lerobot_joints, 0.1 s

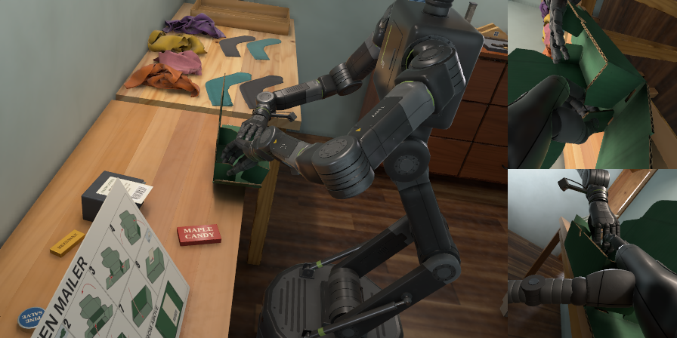R joints 17 33 -40 78 122 -54 -101, 386 -76 807, 10 63 -77, 11 76 64, 96, tips 107 -14 71, 27 144 97, 4 153 102, -18 145 98, -32 107 101. L joints 55 48 -94 109 24 -27 -6, 434 107 841, 57 5 -82, -9 100 0, 0, tips 12 -44 122, 21 -58 123, 4 -57 120, -12 -70 122, -28 -72 109. Torso joints 373. Base. Camera 359 1249 1580, 1 -85 -53, -99 -9 13
{"right_j1.pos": 16.7, "right_j2.pos": 33.2, "right_j3.pos": -39.5, "right_j4.pos": 78.2, "right_j5.pos": 122.4, "right_j6.pos": -54.1, "right_j7.pos": -100.5, "right_grip.pos": 100, "right_thumb_x.pos": 106.6, "right_thumb_y.pos": -14.4, "right_thumb_z.pos": 71.4, "right_index_x.pos": 26.8, "right_index_y.pos": 143.6, "right_index_z.pos": 96.6, "right_middle_x.pos": 4.5, "right_middle_y.pos": 153.2, "right_middle_z.pos": 102.0, "right_ring_x.pos": -17.9, "right_ring_y.pos": 144.6, "right_ring_z.pos": 97.6, "right_little_x.pos": -32.5, "right_little_y.pos": 106.8, "right_little_z.pos": 100.8, "left_j1.pos": 55.1, "left_j2.pos": 48.4, "left_j3.pos": -93.6, "left_j4.pos": 108.7, "left_j5.pos": 23.8, "left_j6.pos": -26.7, "left_j7.pos": -6.3, "left_grip.pos": 0, "left_thumb_x.pos": 12.0, "left_thumb_y.pos": -44.5, "left_thumb_z.pos": 122.3, "left_index_x.pos": 21.3, "left_index_y.pos": -57.8, "left_index_z.pos": 123.1, "left_middle_x.pos": 4.0, "left_middle_y.pos": -56.5, "left_middle_z.pos": 120.1, "left_ring_x.pos": -12.4, "left_ring_y.pos": -70.0, "left_ring_z.pos": 121.8, "left_little_x.pos": -27.5, "left_little_y.pos": -72.2, "left_little_z.pos": 109.0, "t1.pos": 373.2, "forward.pos": 0.0, "left.pos": 0.0, "turn_left.pos": 0.0}

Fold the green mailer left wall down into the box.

{"right_j1.pos": 18.4, "right_j2.pos": 31.0, "right_j3.pos": -39.6, "right_j4.pos": 73.8, "right_j5.pos": 122.8, "right_j6.pos": -55.7, "right_j7.pos": -102.1, "right_grip.pos": 100, "right_thumb_x.pos": 112.2, "right_thumb_y.pos": -10.4, "right_thumb_z.pos": 63.0, "right_index_x.pos": 27.0, "right_index_y.pos": 142.8, "right_index_z.pos": 97.3, "right_middle_x.pos": 4.5, "right_middle_y.pos": 152.7, "right_middle_z.pos": 102.1, "right_ring_x.pos": -17.6, "right_ring_y.pos": 144.2, "right_ring_z.pos": 97.8, "right_little_x.pos": -34.0, "right_little_y.pos": 110.8, "right_little_z.pos": 97.8, "left_j1.pos": 55.2, "left_j2.pos": 48.2, "left_j3.pos": -94.1, "left_j4.pos": 108.0, "left_j5.pos": 24.2, "left_j6.pos": -26.5, "left_j7.pos": -6.4, "left_grip.pos": 0, "left_thumb_x.pos": 17.0, "left_thumb_y.pos": -64.6, "left_thumb_z.pos": 112.9, "left_index_x.pos": 20.6, "left_index_y.pos": -47.6, "left_index_z.pos": 118.9, "left_middle_x.pos": 4.8, "left_middle_y.pos": -49.7, "left_middle_z.pos": 116.8, "left_ring_x.pos": -12.4, "left_ring_y.pos": -69.9, "left_ring_z.pos": 121.8, "left_little_x.pos": -27.5, "left_little_y.pos": -72.1, "left_little_z.pos": 109.0, "t1.pos": 373.5, "forward.pos": 0.0, "left.pos": 0.0, "turn_left.pos": 0.0}
